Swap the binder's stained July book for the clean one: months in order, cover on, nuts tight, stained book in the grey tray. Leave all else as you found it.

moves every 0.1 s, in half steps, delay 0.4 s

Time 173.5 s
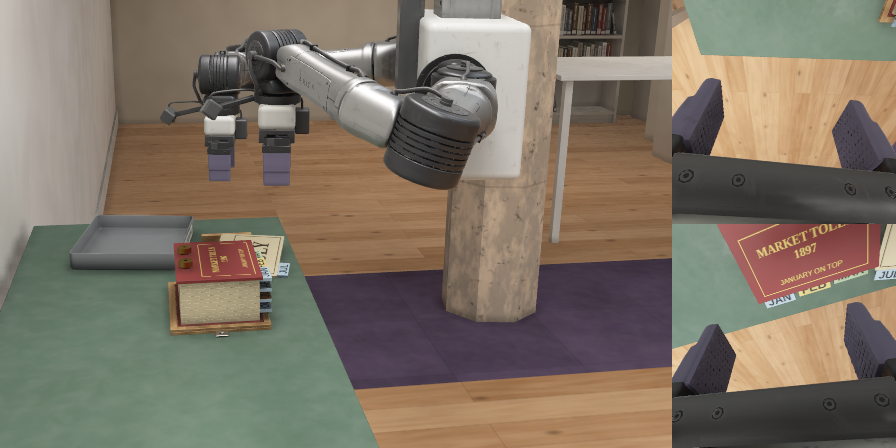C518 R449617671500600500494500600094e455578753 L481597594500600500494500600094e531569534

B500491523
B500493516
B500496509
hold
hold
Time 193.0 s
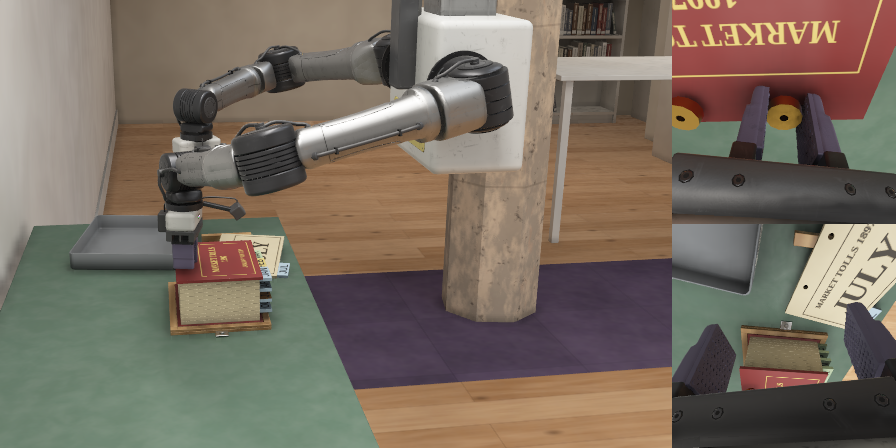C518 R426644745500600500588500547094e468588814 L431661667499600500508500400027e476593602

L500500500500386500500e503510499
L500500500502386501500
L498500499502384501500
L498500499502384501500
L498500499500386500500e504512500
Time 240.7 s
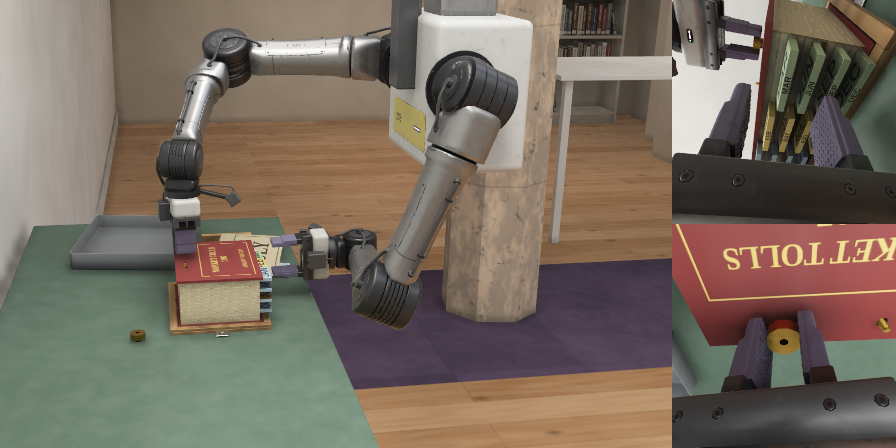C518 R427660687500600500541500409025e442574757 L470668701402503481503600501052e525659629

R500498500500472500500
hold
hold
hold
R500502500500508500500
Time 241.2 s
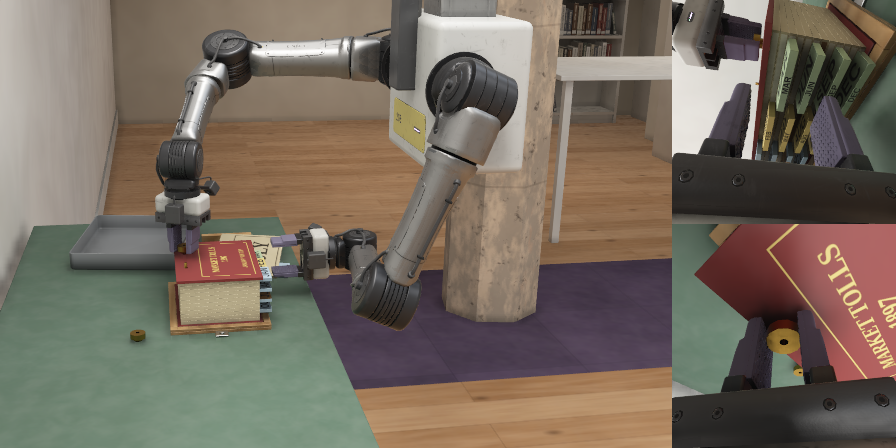C518 R427660687500600500597500475025e442575757 L470668701402503481503600501052e525659628

R500500500500546500500e499492497
R500500500500588500500
R500500500500610500500
R500500500500614500500e501500503
R500500500500616500500
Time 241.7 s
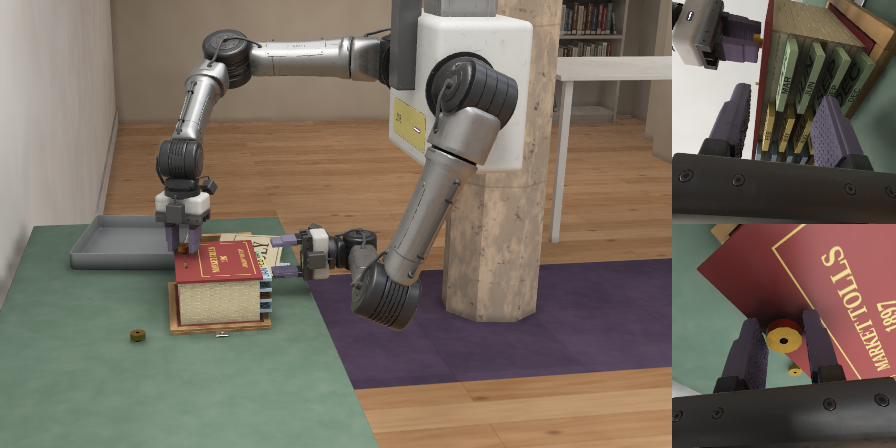C518 R427660687500600500597500476033e442575757 L470668701402503481503600501052e525659628

R498500499500616500500e500496500
R500502500500616500500
R500500500500614500500
R500500500500614500500e501498503
R500500500500616500500
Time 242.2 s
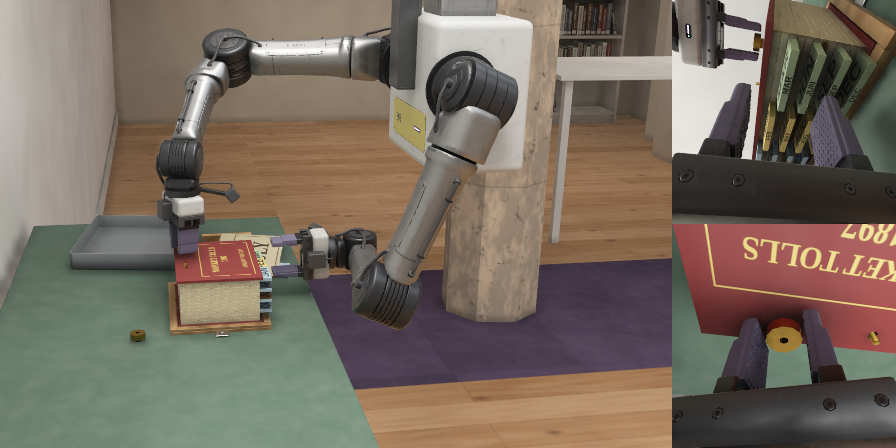C518 R427660687500600500541500409033e442574757 L470668701402503481503600501052e525658629

R500498500500614500500e500494500
R500502500500614500500
R500500500500614500500e500500500
R500500500500616500500
R500500500500616500500e500496500
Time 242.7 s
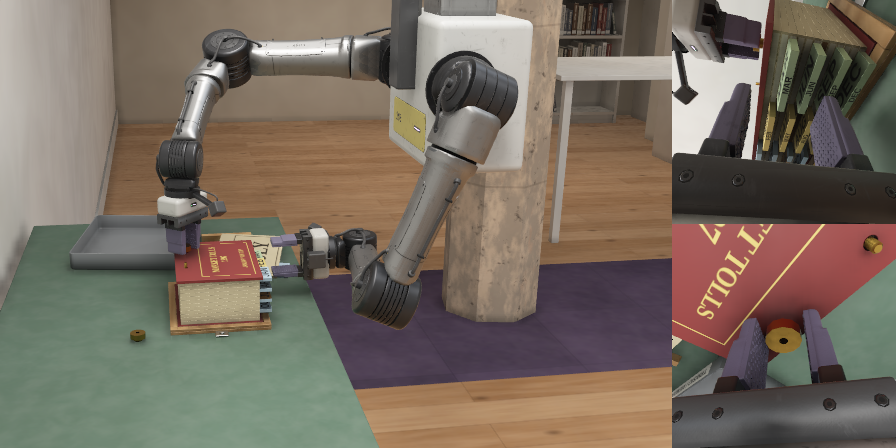C518 R427660687500600500452500412033e442574757 L470668701402503481503600501052e525658629

R500500500500614500500
R500498500500614500500
R500500500500614500500e500500500
R500500500499616502500
R500500500499616502500e500498500
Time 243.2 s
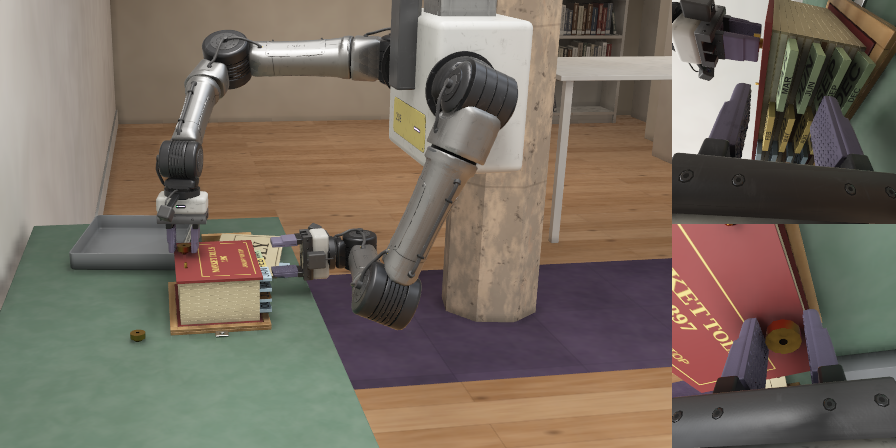C518 R427660687500600500400500507033e442575757 L470668701402503481503600501052e525659629

R500500500498614499500
R500500500498614499500e499500497
R500500500500614500500
R500500500500614500500
R500500500500616500500e500502500
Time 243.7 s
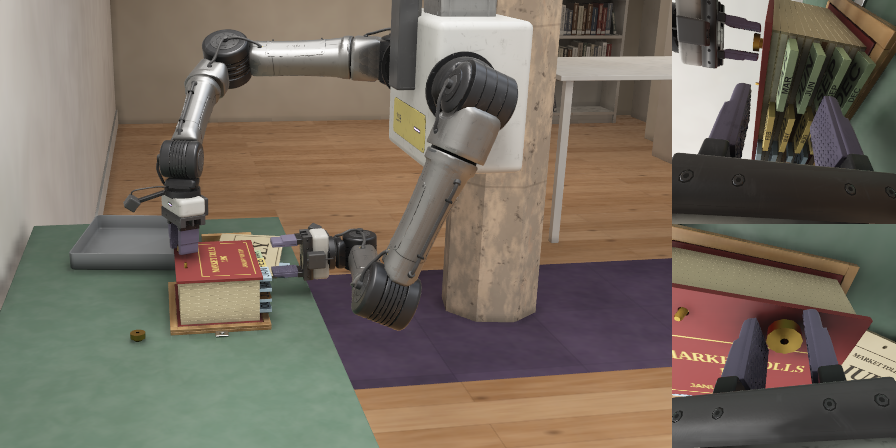C518 R427660687499600500455499589033e442575757 L470668701402503481503600501052e525659628

R500500500500616500500
R500500500499612502500e500496500
R500500500497604501467
R500500500498568499500
R500500500500530500500
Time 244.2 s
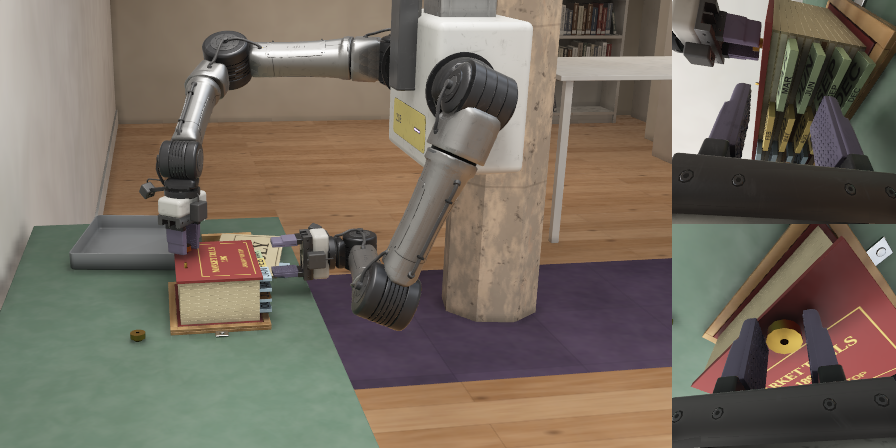C518 R427660687500600500553500585033e442575758 L470668701402503481503600501052e525659628

hold
hold
R500500500500500500500
hold
hold
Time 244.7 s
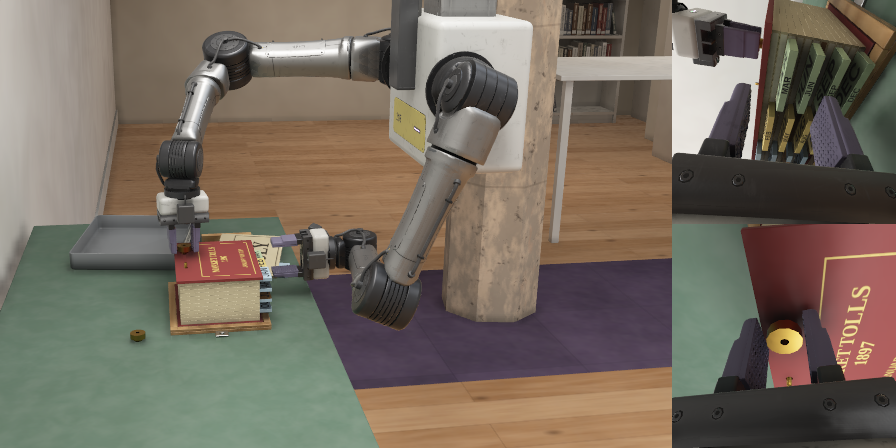C518 R427660687500600500595500530032e442575758 L470668701402503481503600501052e525659629

hold
R501498498500456500500e500494500
R501498498500412500500
R501498498500392500500e500496500
R500498500500390500500
R500498500500390500500e500494500
R500498500502390501500
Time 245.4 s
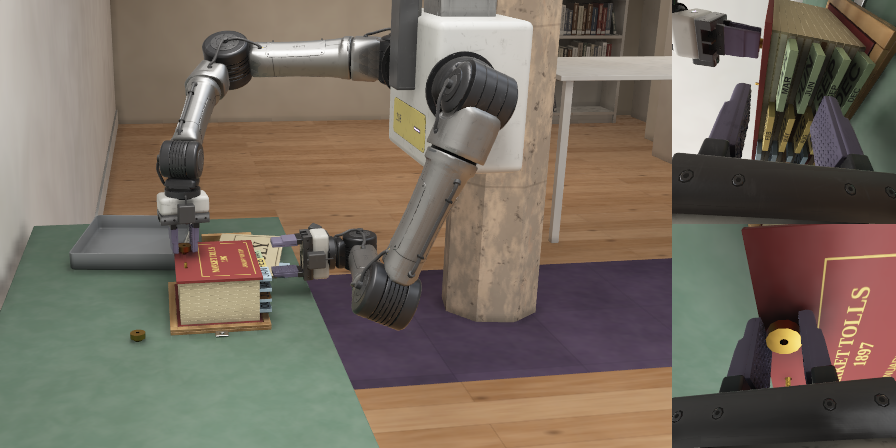C518 R427660687499600500592501539026e442575758 L470668701402503481503600501052e525659629

R500496500502390501500
R500496500500390500500e499498497
R500496500501390498500
R500496500502390501500
R500496500502392501500e500494500
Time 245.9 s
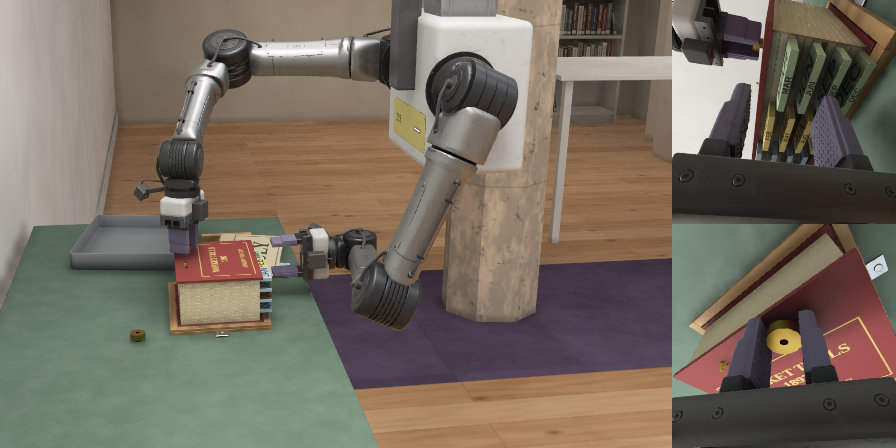C518 R427660687499600500519500598026e442575757 L470668701402503481503600501052e525659628

R500496500502392501500
R500494500502390501500e500492500
R500494500502390501500
R500494500502390501500e500494500
R500500500500390500500
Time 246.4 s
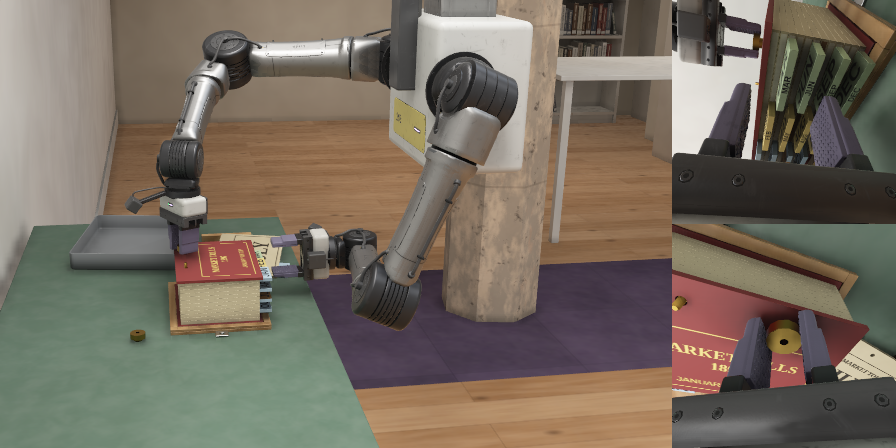C518 R427660687500600500429500571026e442575758 L470668701402503481503600501052e525659628

R500500500500390500500e500496500
R499500502502390501500
R500498500502390501500
R500500500500398500500e500496500
R500500500500434500500
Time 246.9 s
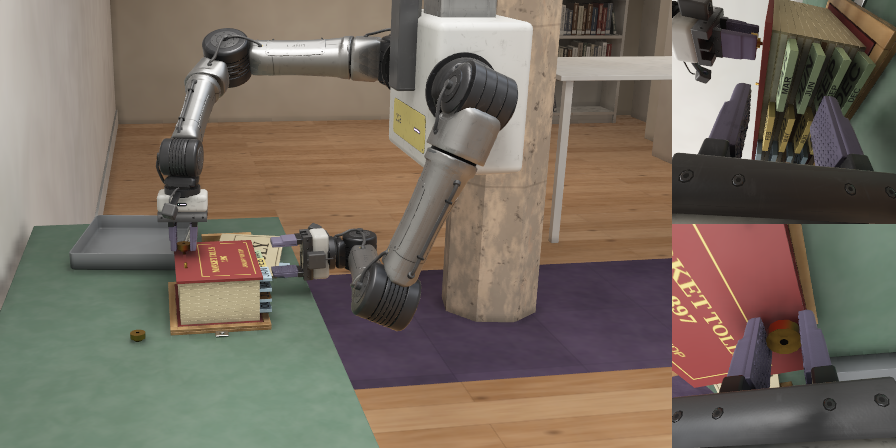C518 R427659687499600500402499480026e442574758 L470668701402503481503600501052e525659628

hold
hold
R500500500500500500500
hold
R500498500
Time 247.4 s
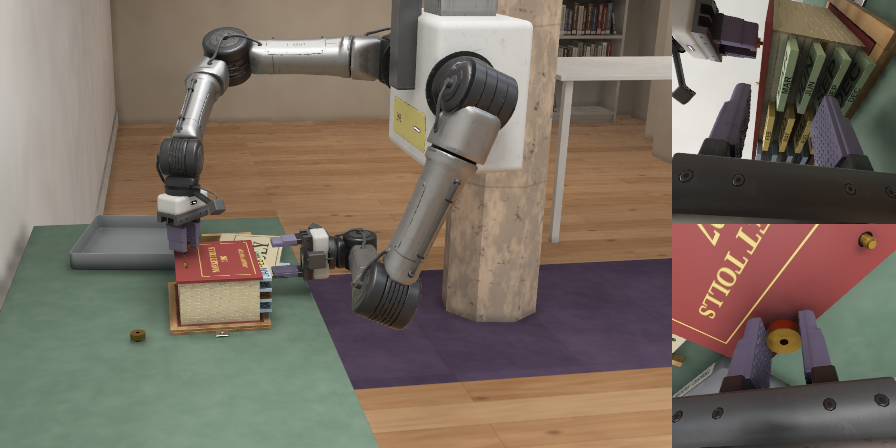C518 R427659687499600500452499412026e442573757 L470668701402503481503600501052e525659629

R500488500
R495478502
R475470500501500498500
R452470500 L497500501
R425482499 L488500498
R407502498 L475500495
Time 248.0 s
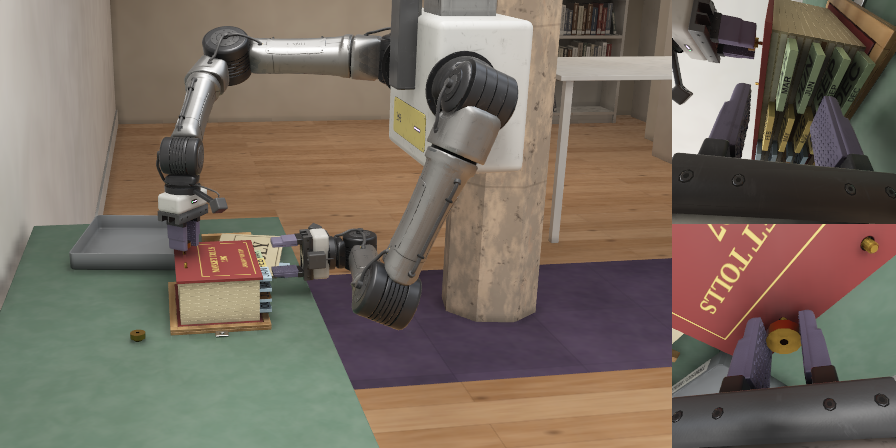C518 R427658687499600500454500411026e442573757 L470668701402503481503600501052e525659629

R402526498 L463500493
R412544497e502546455 L457500492
R436570499e504556452 L464492494499500497500
R463590497e510566457 L477484496500500496500
R487602499e513568464 L487478495501500494500
